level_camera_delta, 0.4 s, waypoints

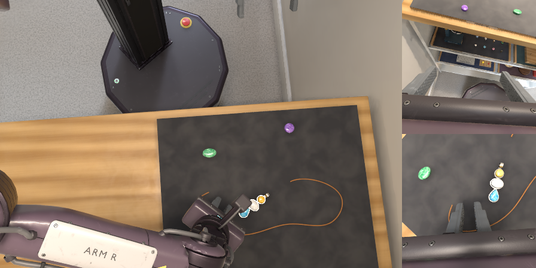R 57 775 -54, 22 93 29, 80 0 -60, 18. L 157 732 375, 6 73 -68, -98 -7 -17, 110. Base. Camera 840, 2 99 13, 100 -2 0

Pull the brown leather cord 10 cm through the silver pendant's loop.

R462508502474483517492 L500500500 B500500500
